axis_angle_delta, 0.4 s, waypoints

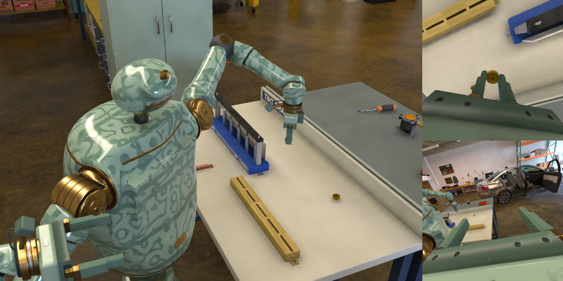R 254 -349 478, 59 81 -7, 81 -58 3, 110. L 245 586 207, -1 0 -100, -31 95 0, 26. Base. Camera 717 -744 1025, -45 73 -51, 86 51 -2

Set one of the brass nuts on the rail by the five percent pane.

right position: 0.0 0.0 0.0
left position: -6.8 1.6 1.2; rotation: -0.02 0.02 1.00 30.6; gripper: 0.0
base: 0.0 0.0 0.0
